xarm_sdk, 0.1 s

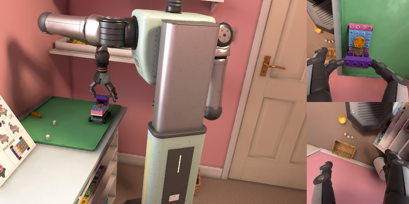R 348 -157 92, 0 0 -100, 0 100 0, 126, tips 0 -75 145, 23 74 147, 0 74 147, -23 74 147. L 422 216 133, -1 0 -100, 45 89 0, 57, tips 0 38 139, 23 -80 144, 0 -36 139, -23 -78 145. Base. Camera -959 452 716, 85 -34 -39, -33 -94 9
right.set_servo_cartesian([348.0, -157.2, 92.3, -180.0, -0.1, 180.0])
right.set_gripper_position(850)
right.move_thumb(0.0, -75.3, 145.1)
right.move_index(23.0, 73.6, 146.7)
right.move_middle(0.0, 73.6, 146.7)
right.move_ring(-23.0, 73.6, 146.7)
left.set_servo_cartesian([422.0, 216.2, 132.7, -179.7, -0.7, 153.4])
left.set_gripper_position(382)
left.move_thumb(0.0, 38.4, 139.1)
left.move_index(23.0, -79.9, 144.5)
left.move_middle(0.0, -36.0, 139.3)
left.move_ring(-23.0, -77.9, 144.9)
base.move(0.0, 0.0, 0.0)

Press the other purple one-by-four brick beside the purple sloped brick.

left.set_servo_cartesian([422.9, 216.2, 122.4, -179.7, -0.7, 153.4])
left.set_gripper_position(281)
left.move_thumb(0.0, 14.0, 130.5)
left.move_index(23.0, -79.5, 144.7)
left.move_middle(0.0, -2.1, 125.5)
left.move_ring(-23.0, -77.7, 145.0)
base.move(0.1, 0.0, 0.0)
